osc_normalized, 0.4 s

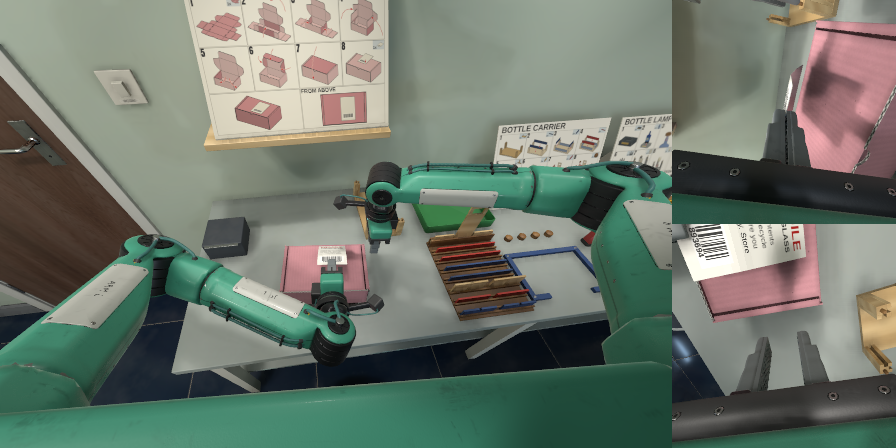R 525 -132 879, 0 0 -100, 100 -4 0, 28. L 467 -19 877, 94 -4 -34, -34 1 -94, 0. Base. Head -4 50. Camera 132 -6 1441, 64 -4 -77, -7 -100 0

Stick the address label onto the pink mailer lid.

[0.000, 0.000, 0.000, 0.000, 0.000, 0.000, 0.50, 0.000, 0.007, -0.005, 0.000, 0.000, 0.000, 1.00, 0.000, 0.000, 0.000, 0.000, 0.000]
